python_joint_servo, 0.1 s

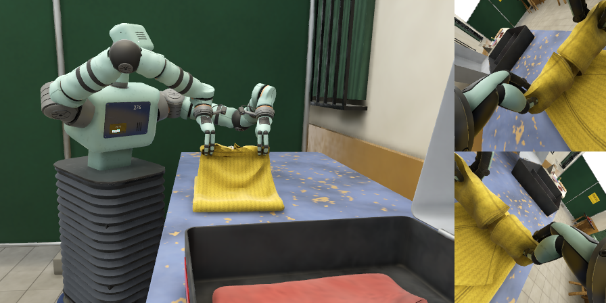R joints 133 19 -100 90 -122 108 -82, 484 63 148, -1 0 -100, 78 -63 -1, 0, tips 12 38 102, 18 49 105, 2 50 105. L joints 69 55 -31 92 107 -93 21, 602 184 147, -1 1 -100, -65 76 1, 2, tips 14 -37 101, 19 -51 105, 2 -51 104. Torso joints 168. Base. Camera 1211 -707 352, -63 75 -19, 76 65 2
right.servo_j([2.316, 0.330, -1.746, 1.574, -2.131, 1.890, -1.428])
right.gripper.move(0.000)
right.move_thumb(0.012, 0.038, 0.102)
right.move_index(0.018, 0.049, 0.105)
right.move_middle(0.002, 0.050, 0.105)
left.servo_j([1.212, 0.953, -0.535, 1.597, 1.865, -1.619, 0.363])
left.gripper.move(0.002)
left.move_thumb(0.014, -0.037, 0.101)
left.move_index(0.019, -0.051, 0.105)
left.move_middle(0.002, -0.051, 0.104)
torso.move(0.168)
base.move(0.000, 0.000, 0.000)

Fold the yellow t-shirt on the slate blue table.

right.servo_j([2.315, 0.333, -1.748, 1.575, -2.131, 1.888, -1.430])
right.move_thumb(0.018, 0.066, 0.084)
right.move_index(0.017, 0.025, 0.093)
right.move_middle(0.004, 0.038, 0.099)
left.servo_j([1.216, 0.948, -0.537, 1.591, 1.863, -1.619, 0.362])
left.gripper.move(0.000)
left.move_thumb(0.017, -0.064, 0.084)
left.move_index(0.017, -0.028, 0.093)
left.move_middle(0.004, -0.040, 0.099)
